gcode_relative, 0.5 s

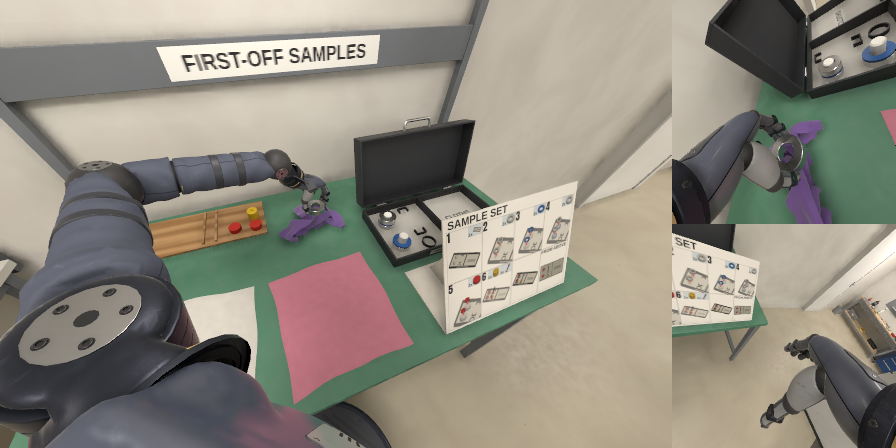R 387 -471 1225, 0 0 -100, 100 0 0, 96, tips 15 -12 123, 21 106 124, 4 106 125, -13 107 122, -28 104 102. L 566 396 961, 0 0 -100, -99 17 0, 52, tips 15 -13 124, 24 -80 125, 6 -80 125, -10 -42 56, -22 -42 51. Base. Head 32 46. Camera 119 43 1459, 59 36 -72, 52 -85 0

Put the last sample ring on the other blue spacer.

T2 G91 G1 X38.6 Y-104.2 Z0.5 A0.3 B-0.1 C-11.8 S37.7
